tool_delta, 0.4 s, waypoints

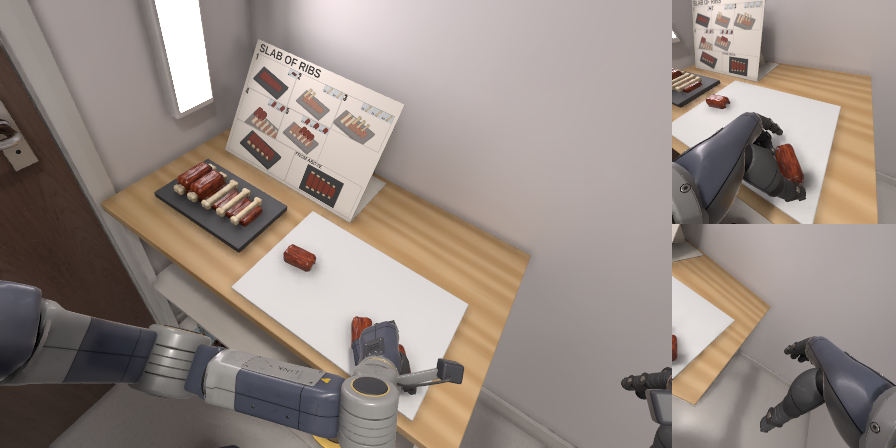R 380 408 91, 0 100 0, 56 0 83, 96, tips 15 -12 123, 21 106 124, 4 106 125, -13 107 122, -28 104 102. L 191 611 240, 52 85 9, 18 0 -98, 60, tips 15 4 124, 15 -98 125, 6 -44 74, -10 -40 66, -21 -39 59. Base. Camera 669, 9 75 66, 99 -12 0

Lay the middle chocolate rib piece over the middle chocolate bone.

R500500500 L484499526i500500500m500500500l499500499 B500500500
